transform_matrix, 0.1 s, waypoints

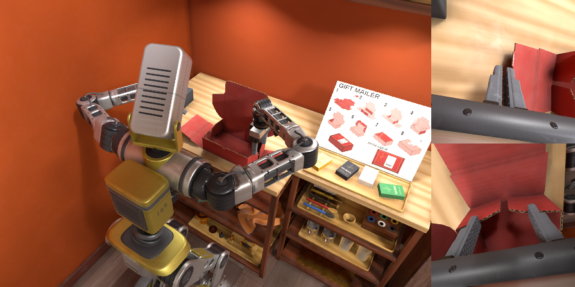R 483 -131 82, 1 0 -100, -100 2 -1, 71. L 502 292 87, 47 -28 -84, -13 -96 24, 5. Base. Camera -462 -555 1036, 61 42 -67, 55 -83 -2
right matrix: -0.016 -1.000 0.013 0.483 -1.000 0.016 0.005 -0.131 -0.005 -0.013 -1.000 0.082; gripper: 0.071
left matrix: 0.872 -0.128 0.473 0.502 0.008 -0.961 -0.275 0.292 0.490 0.244 -0.837 0.087; gripper: 0.005
base: 0.000 0.000 0.000

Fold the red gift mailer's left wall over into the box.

right matrix: -0.011 -1.000 -0.002 0.480 -1.000 0.011 0.002 -0.131 -0.002 0.002 -1.000 0.068; gripper: 0.072
left matrix: 0.872 -0.132 0.472 0.503 0.004 -0.962 -0.275 0.295 0.490 0.241 -0.838 0.085; gripper: 0.008
